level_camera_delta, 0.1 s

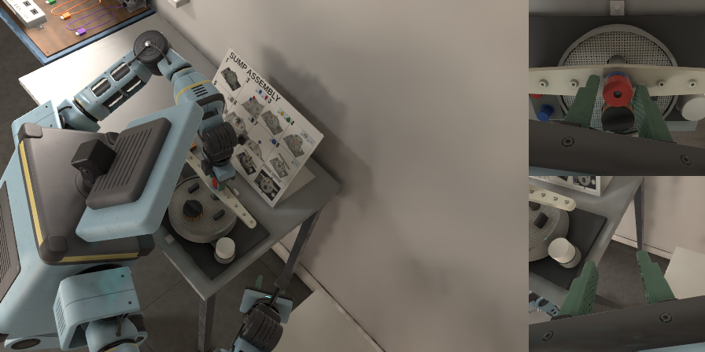R 159 1223 453, 18 64 74, 97 -1 -23, 43. L 15 1275 772, 1 100 1, 48 1 -88, 38. Base. Camera 2271, 10 84 53, 99 -12 0

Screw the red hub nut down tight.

R500500500 L500500500499445500500 B500500500
